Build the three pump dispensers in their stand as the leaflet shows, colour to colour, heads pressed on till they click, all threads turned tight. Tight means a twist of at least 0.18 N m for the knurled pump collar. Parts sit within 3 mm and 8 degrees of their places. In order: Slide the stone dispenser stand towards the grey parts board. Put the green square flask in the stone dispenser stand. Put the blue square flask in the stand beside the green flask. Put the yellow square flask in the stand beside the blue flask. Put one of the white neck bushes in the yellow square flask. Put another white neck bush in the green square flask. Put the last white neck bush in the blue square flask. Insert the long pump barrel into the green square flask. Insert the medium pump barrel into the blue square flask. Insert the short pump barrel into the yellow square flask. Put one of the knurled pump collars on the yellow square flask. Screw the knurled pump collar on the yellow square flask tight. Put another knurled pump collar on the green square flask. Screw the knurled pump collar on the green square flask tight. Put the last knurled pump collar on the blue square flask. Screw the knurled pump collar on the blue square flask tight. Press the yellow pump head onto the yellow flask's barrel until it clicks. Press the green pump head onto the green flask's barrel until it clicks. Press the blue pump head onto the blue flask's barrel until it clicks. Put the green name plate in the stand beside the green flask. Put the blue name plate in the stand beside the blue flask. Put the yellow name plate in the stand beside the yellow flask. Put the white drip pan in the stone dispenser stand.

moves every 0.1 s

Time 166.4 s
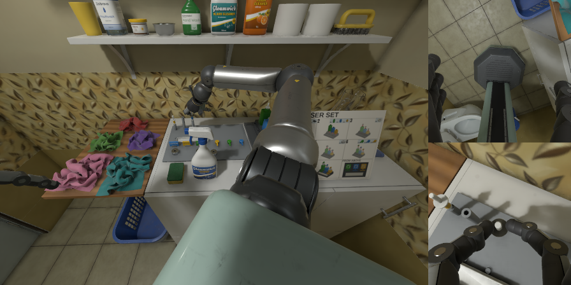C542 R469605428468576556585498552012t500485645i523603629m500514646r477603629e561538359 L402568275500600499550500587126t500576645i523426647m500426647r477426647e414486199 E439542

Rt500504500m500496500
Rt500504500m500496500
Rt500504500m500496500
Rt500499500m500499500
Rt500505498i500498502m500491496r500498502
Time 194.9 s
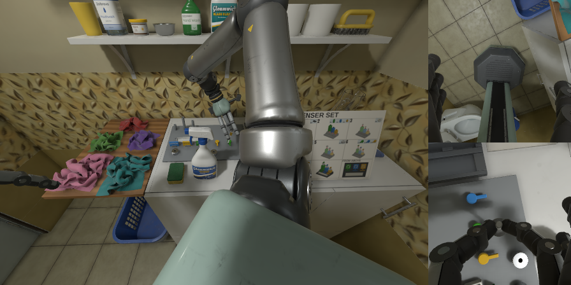C542 R524601388548585480487484402003t500488644i523577645m500509646r477577645e525498349 L403568275500600499550500587126t500576645i523426647m500426647r477426647e414486199 E439542

R533502496497517498500e501505504
R534501497497517498500e499506505
R534501497496518497500e499509507
R533501496496518497500e502512509
R533502496497518498500e501512509
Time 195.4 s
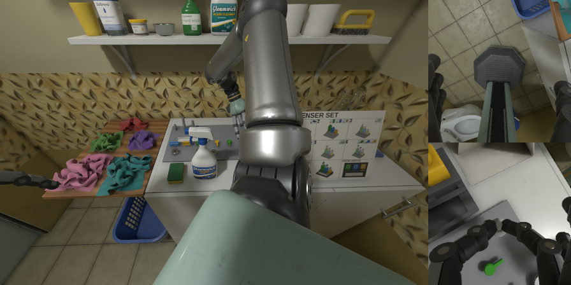C542 R541602386541581459454479413003t500488644i523577645m500509646r477577645e526501352 L402568275500600499550500587126t500576645i523426647m500426647r477426647e414486199 E439542

R534501497497518497500e497513508
R535498499497518497500e495517511
R535492507499518496500
R536485516500517494500
R532477525501514493500
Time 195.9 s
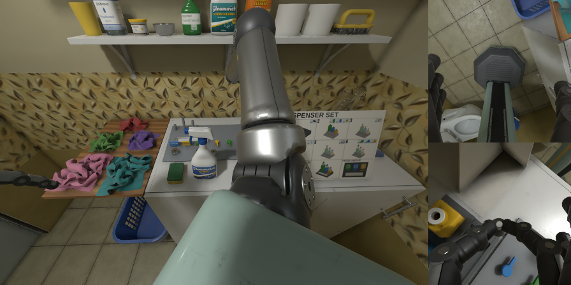C542 R560599389530577444427481435003t500488644i523577645m500509646r477577645e522511358 L402567275500600499550500587126t500576645i523426647m500426647r477426647e414486199 E439542

R527472532503511492500t500507497m500488495
R521469535504509491500t500509496i500501500m500486493e483534512
R519470533504507492500t500510496m500483492e499524509
R518481517503505494500t500512495m500481491e508512505
R517495502502503496500t500513494m500479489e509501501
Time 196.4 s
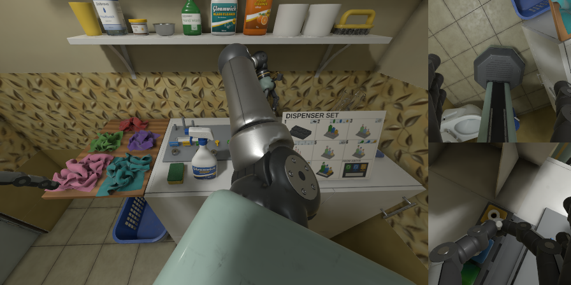C542 R572585406532576443415496447002t500488644i523578645m500508646r477577645e516526364 L402568275500600499550500587126t500576645i523426647m500426647r477426647e414486198 E439542

R510501497502501498500t500511495i500499500m500482491
Rt500506497m500489495
Rt500506498m500490496
hold
hold
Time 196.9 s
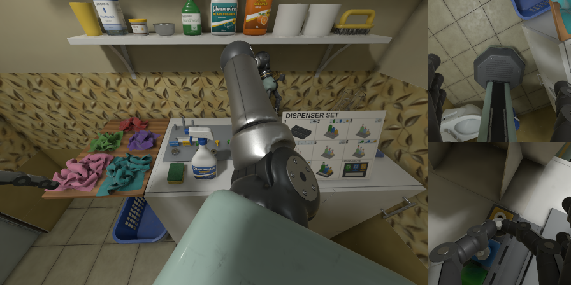C542 R574585406533576444415498448003t500488644i523577645m500509646r477577645e517525363 L402568275500600499550500587126t500576645i523426647m500426647r477426647e414486199 E439542

hold
hold
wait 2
R501499497
R502500495500500501500
R503501493499501502500
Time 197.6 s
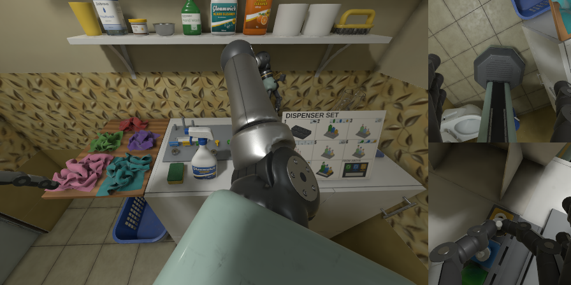C542 R574586405532576444415497447003t500488644i523577645m500509646r477577645e517524363 L402568275500600499550500587126t500576645i523426647m500426647r477426647e414486199 E439542

R503501493
R504500494499500501500
R503500494
R503500493500500501500
R503500493500500501500
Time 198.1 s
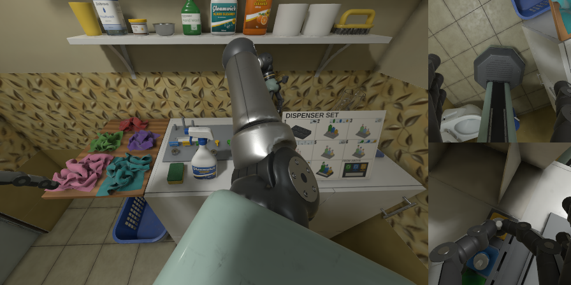C542 R576587402530576443415495448003t500488644i523577645m500509646r477577645e519523363 L402568275500600499550500587126t500576645i523426647m500426647r477426647e414486199 E439542

R503500493499500501500
R503500494499500501500
R503501494
R503501493500500501500
R503500493
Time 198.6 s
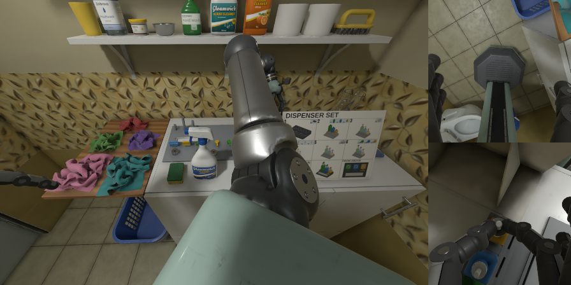C542 R577587400529576442415493448003t500488644i523577645m500509646r477577645e520521362 L402568275500600499550500587126t500576645i523426647m500426647r477426647e414486199 E439542

R502500496500500501500
R501501498
R500502498
R500501498
R500501498
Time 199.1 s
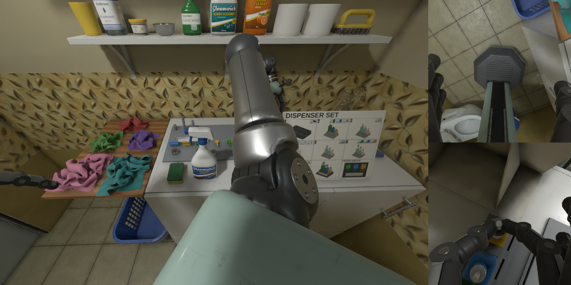C542 R578588399528576441415492448003t500488644i523577645m500509646r477577645e520521362 L402568275500600499550500587126t500576645i523426647m500426647r477426647e414486199 E439542

R501501498
R501501498
R501501499
R500502499
R500502498
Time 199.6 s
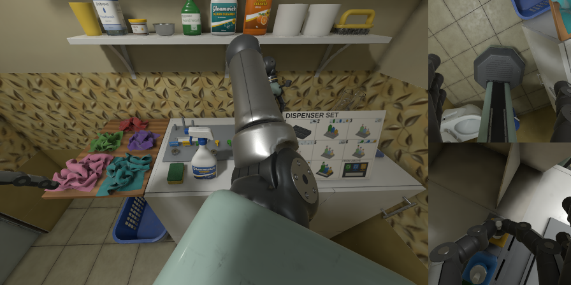C542 R578590399528576441415492448003t500488644i523577645m500509646r477577645e521521363 L402568275500600499550500587126t500576645i523426647m500426647r477426647e414486199 E439542

R500501498
R500501498
hold
R501500498
hold
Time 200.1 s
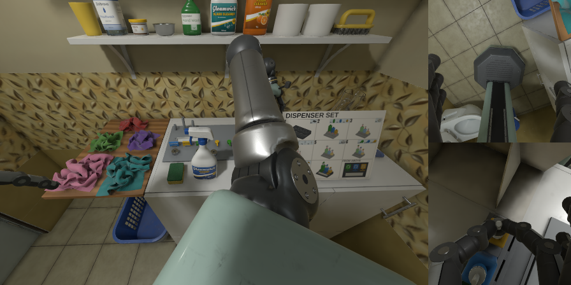C542 R578591399528576441415492448003t500488644i523577645m500509646r477577645e521522363 L402568275500600499550500587126t500576645i523426647m500426647r477426647e414486199 E439542

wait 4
R499499499
hold
hold
hold
R501509498
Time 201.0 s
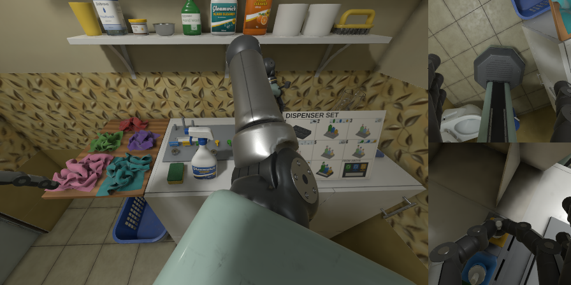C542 R578591399528576442415492448003t500488644i523577645m500509646r477577645e521522363 L402568275500600499550500587126t500576645i523426647m500426647r477426647e414486199 E439542

R500518498
R500521498
R501518499
R500515498
R500511498
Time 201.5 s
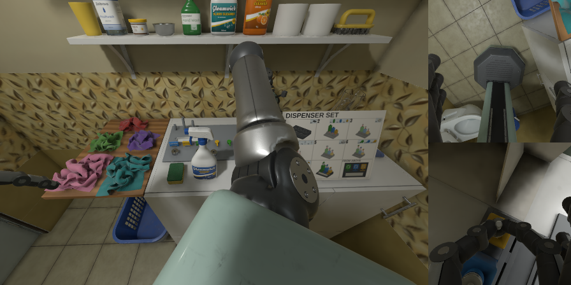C542 R577602399528576441415492448003t500488644i523577645m500509646r477577645e523525364 L402568275500600499550500587126t500576645i523426647m500426647r477426647e414486199 E439542

R500510498
R501510498
R501508498
R500506499
R500505499
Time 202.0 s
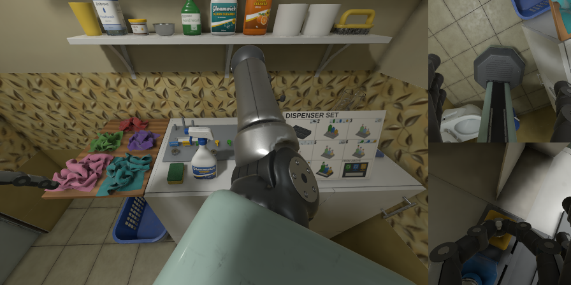C542 R578607399528576441415492448003t500488644i523577645m500509646r477577645e525528365 L402568275500600499550500587126t500576645i523426647m500426647r477426647e414486199 E439542

R500504498
R500503498t500507497m500489495
Rt500508496m500486493
Rt500510495m500484492
Rt500511495m500482491
R500499499t500513494m500480489
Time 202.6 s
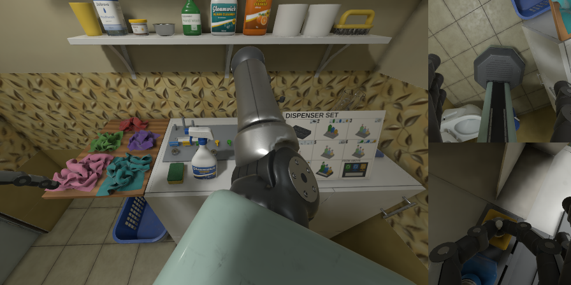C542 R578607399528576441415492448002t500489644i523577645m500508646r477577645e525528365 L402568275500600499550500587126t500576645i523426647m500426647r477426647e414486199 E439542

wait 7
Rt500512495m500481491
Rt500506498m500490496
Rt500499500m500499500
Rm500501500
hold
Rt500499499m500500499
Rt500498500i500502499m500501500r500502499
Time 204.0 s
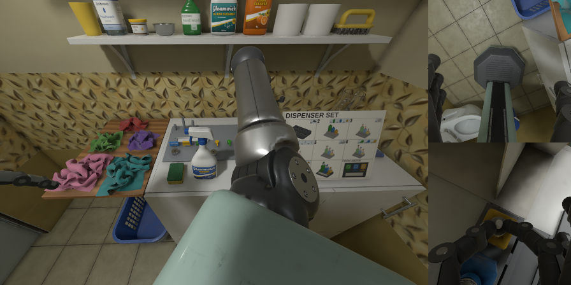C542 R577608399528576441415492448006t500487644i523577645m500510646r477577645e525528365 L402568275500600499550500587126t500576645i523426647m500426647r477426647e414486199 E439542

Rt500494500i500505498m500506500r500505498
Rt500489501i500513493m500512500r500513493
Rt500487501i500514492m500513500r500514492
Rt500488501i500513492m500512501r500513492
Rt500493500i500511493r500511493
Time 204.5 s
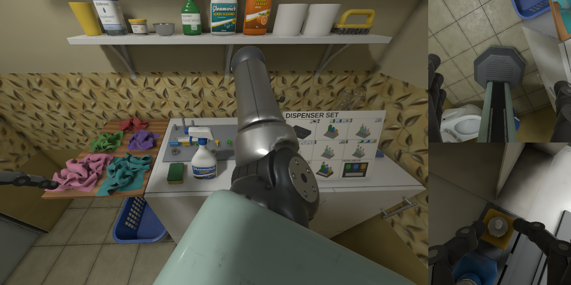C542 R577608399528576441415492448033t500473645i523593636m500525647r477593636e525528365 L402568275500600499550500587126t500576645i523426647m500426647r477426647e414486199 E439542

Rt500496500i500509494m500504500r500509494
Ri500507494r500507494
hold
R501492498i500502498
R501482497i500502498r500502498
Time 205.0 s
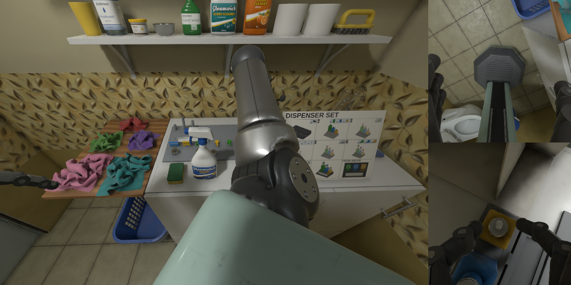C542 R578605399528576442415492448038t500471645i523599632m500527646r477598633e525528365 L402568275500600499550501587126t500576645i523426647m500426647r477426647e414486199 E439542

R498479496501495500500r500502498
R493483493502489499500
R489486491502484498500
R488489491503482497500i500503498r500505495
R489492491503481497500
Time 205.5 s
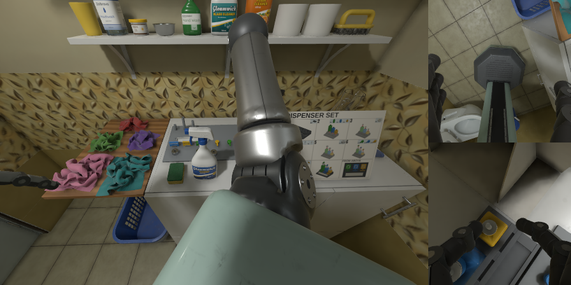C542 R573598396544577454430497428038t500471645i523599632m500527646r477597634e521511358 L402568275500600499550500587126t500576645i523426647m500426647r477426647e414486199 E439542

R489493491503481498500i500504496
R487493491503482499500e504473482
R484493491502482499500e512477483
R481494492501481501500e515481485
R478494492500481502500e517483486
